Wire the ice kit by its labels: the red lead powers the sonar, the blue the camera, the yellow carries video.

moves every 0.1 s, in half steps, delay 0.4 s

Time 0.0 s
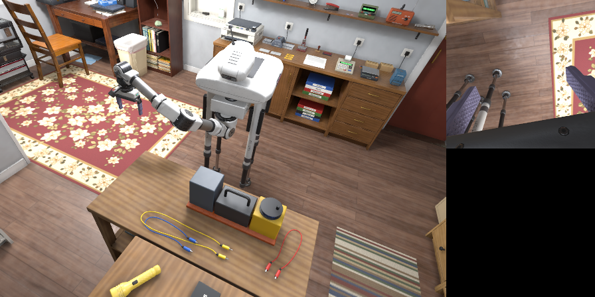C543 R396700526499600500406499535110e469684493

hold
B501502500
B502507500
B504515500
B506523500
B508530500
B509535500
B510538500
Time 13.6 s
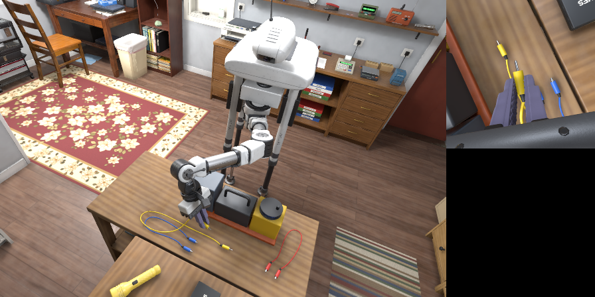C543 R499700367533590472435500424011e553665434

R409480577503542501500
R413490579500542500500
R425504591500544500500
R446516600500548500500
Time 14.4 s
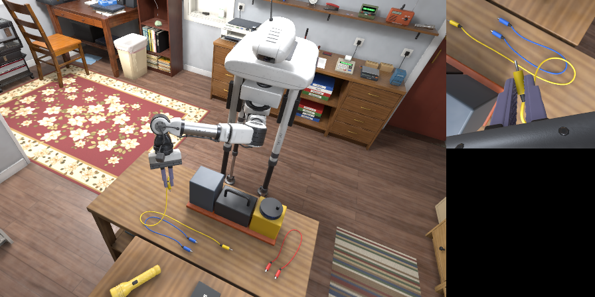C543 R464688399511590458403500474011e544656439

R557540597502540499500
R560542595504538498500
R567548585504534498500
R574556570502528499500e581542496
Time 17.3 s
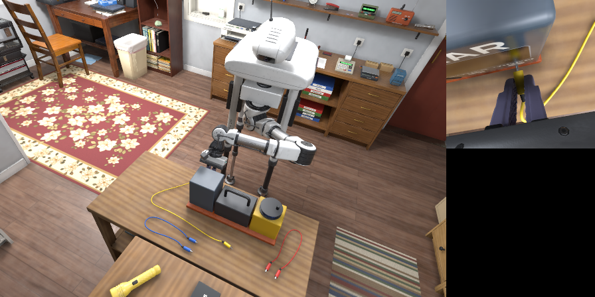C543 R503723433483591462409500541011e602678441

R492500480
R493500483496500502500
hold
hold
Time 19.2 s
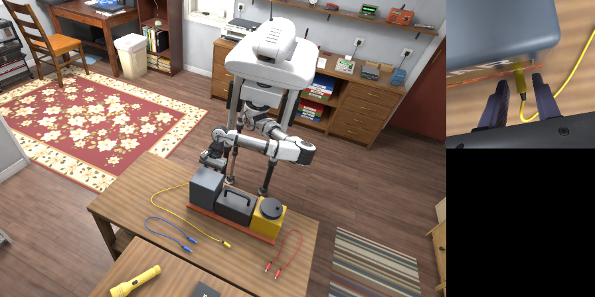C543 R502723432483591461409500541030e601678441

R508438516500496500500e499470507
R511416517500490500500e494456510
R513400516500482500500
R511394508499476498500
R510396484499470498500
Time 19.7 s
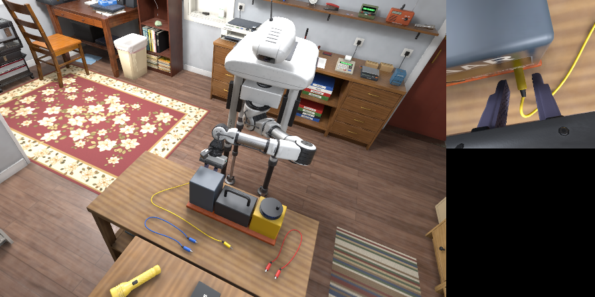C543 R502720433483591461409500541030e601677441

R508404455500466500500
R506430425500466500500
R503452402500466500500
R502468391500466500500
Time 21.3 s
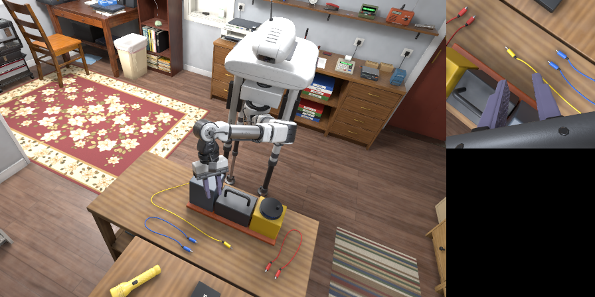C543 R508678377518591463410501457030e573652441

R534610491498476501500
R531602495500478500500
R527592495500480500500
R521570496500486500500
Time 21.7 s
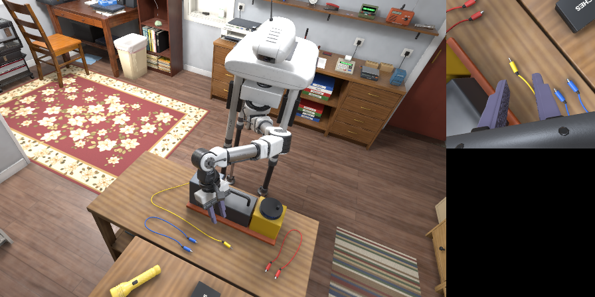C543 R514696366527591467423500436030e571662436

R516548496500490500500
R508524498
hold
hold
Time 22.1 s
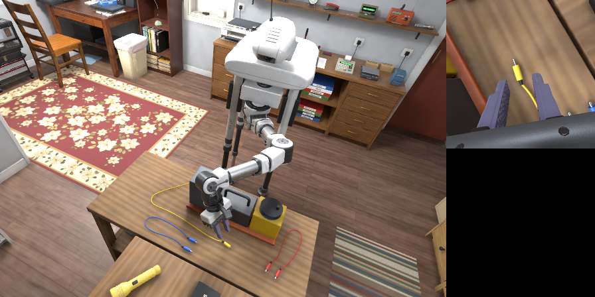C543 R520718364532590472434500425030e575671433

hold
hold
R503514501500496500500
R507530501500492500500
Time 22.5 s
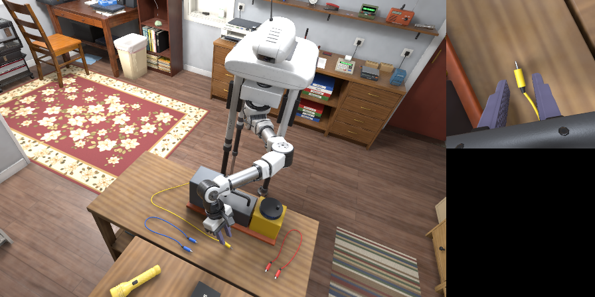C543 R522724364533590474438500422030e576674433

R509542500500492500500
R508544498500494500500
R506538499
R502528499
R500516500
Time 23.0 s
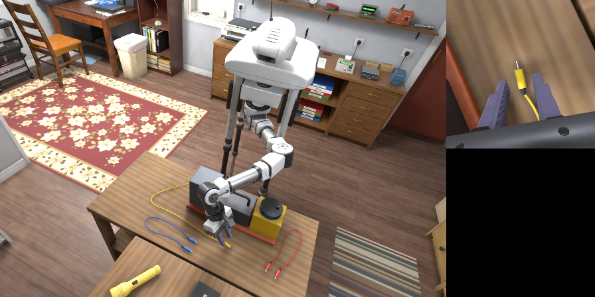C543 R523728364534590475441500420030e576676432

hold
hold
R500506500502500499470
hold
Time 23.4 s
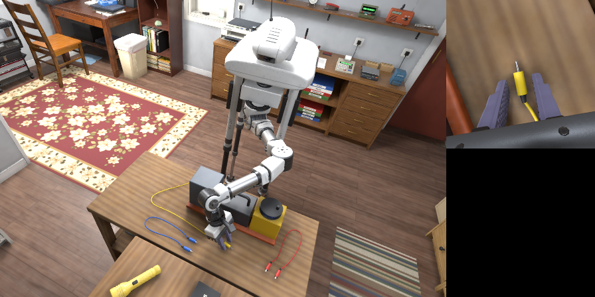C543 R524735364535590475442500418030e577679432

hold
R500506500501500502500
hold
R501506502
hold
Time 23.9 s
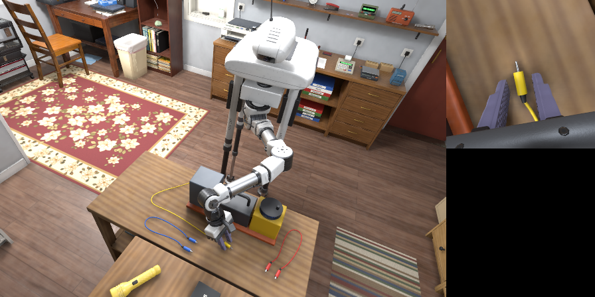C543 R524735364535590475442500418030e577679432

hold
R501488502
R499468503
R481440507500502500500
R456426516500506500500
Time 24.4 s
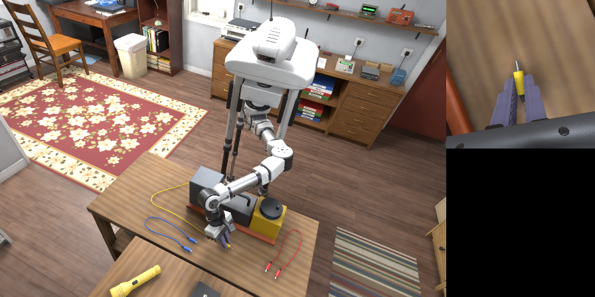C543 R524735363534590475442499418011e577679432

R424434528500510500500
R404452536499514498500e440484497
R394462539499514498500
R392462540500514500500
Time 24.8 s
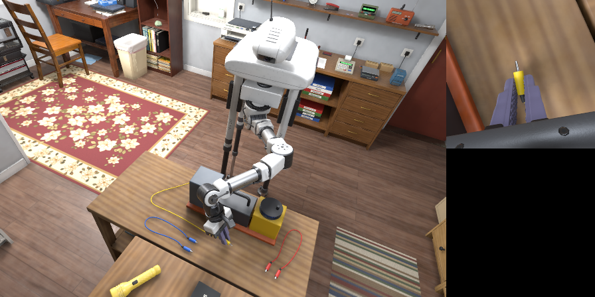C543 R522727365534591475441499419011e576676432

R393462542501516502500
R393466546500518500500
R397476553500518500500
R405484565500522500500
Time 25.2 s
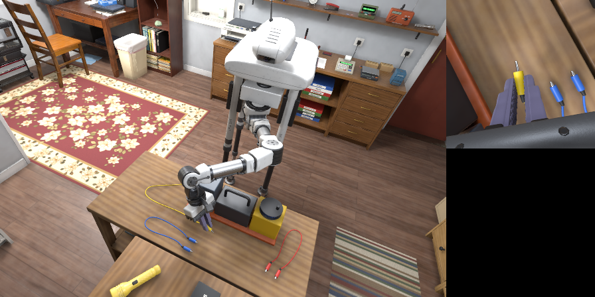C543 R502716372532590472434500425011e564672432

R429494584500526500500
R455500600500528500500
R489504609501526502500
R516504613503526501500e554496495
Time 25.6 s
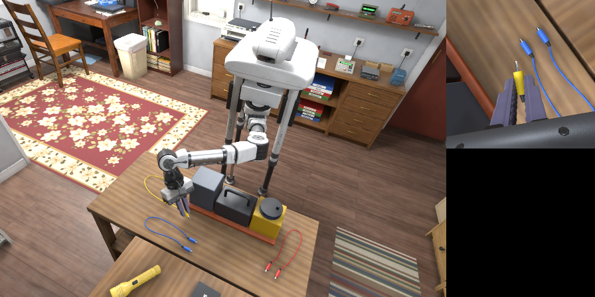C543 R480710383528590468425500434011e549668434

R530506615502524499500
R532506614502524499500
R537506614502526499500
R546504609502528499500
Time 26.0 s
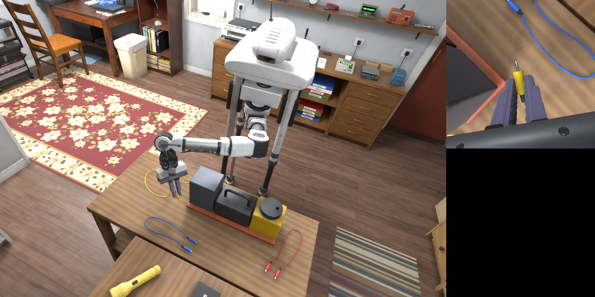C543 R473710404521590462413499450011e549666435

R564506597502532499500e564502503
R580506580504534498500e582512502
R599506552504534498500e615500517
R610506524502534499500e642494535
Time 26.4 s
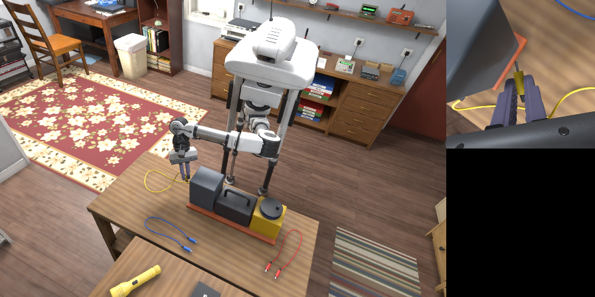C543 R480711428513590459405499468011e559664434

R615508496502532499500e656516545
R613508475503528501500
R610506461503526501500
R608504457500524500500
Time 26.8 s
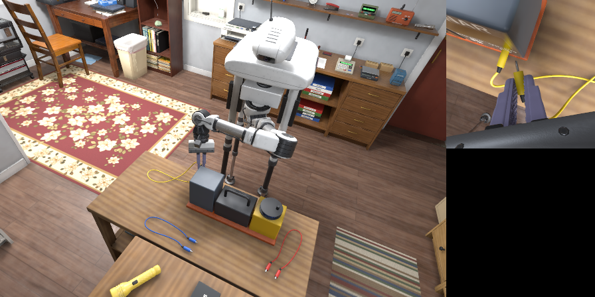C543 R497712442504590457400500491011e576664436

R608504455499524498500
R607506454500524500500
R607506454500524500500
R607504454500524500500e576578594
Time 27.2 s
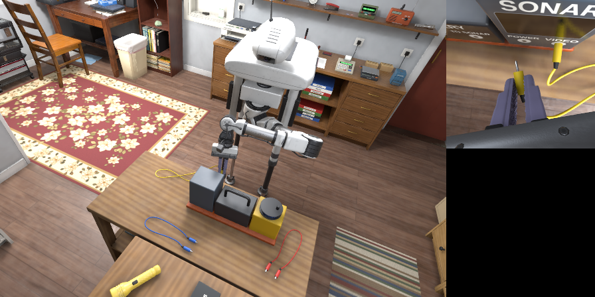C543 R520713436494591458401500512011e608672446

R607504454499522498500
R605508450499520498500
R598510447499512498500
R590512447500506500500
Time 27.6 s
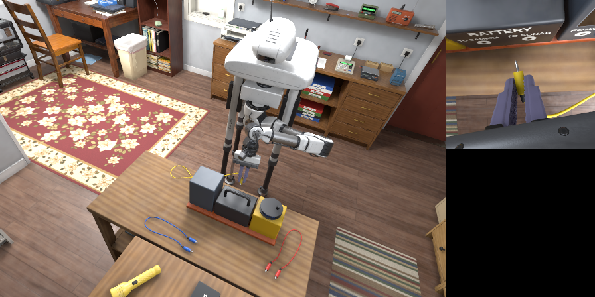C543 R543714426487591460404500529011e632688465

R568510458
R547506469
R523502484
hold
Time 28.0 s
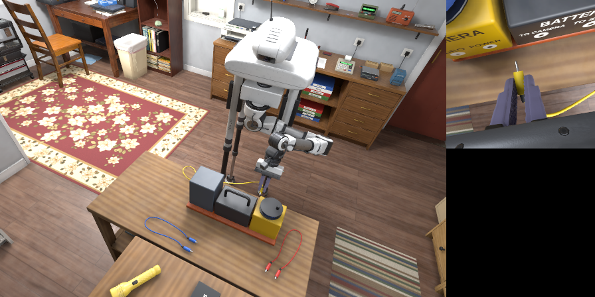C543 R564716416483591461408500540011e642700482

R500500500
hold
hold
hold
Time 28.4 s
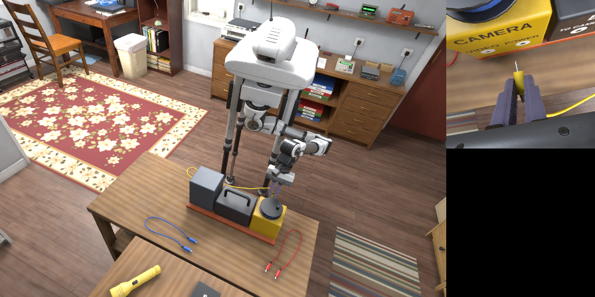C543 R573717410483591461409500540011e644703487

R498500501
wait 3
R511508490
R525518478
R534526469
R536528465
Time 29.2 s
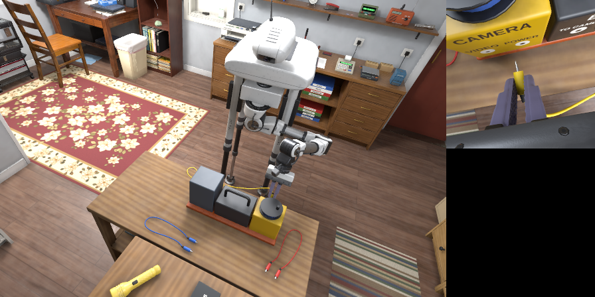C543 R573717410483591461408500540011e644703487

R524520467
R508510471499502498500
R494502476
R492502480
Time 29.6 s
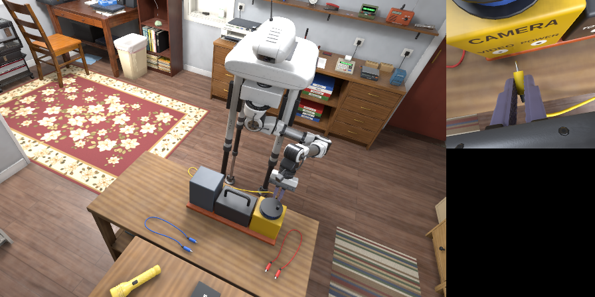C543 R578721406483591462409500540011e644705488

hold
R497500495
hold
hold
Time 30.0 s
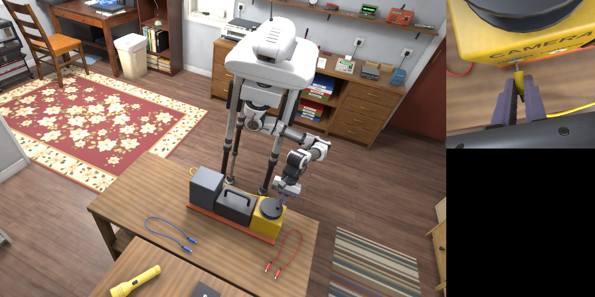C543 R579723400483591461409501541011e643706486

R496500493
R493500486
R492500480
R489500474
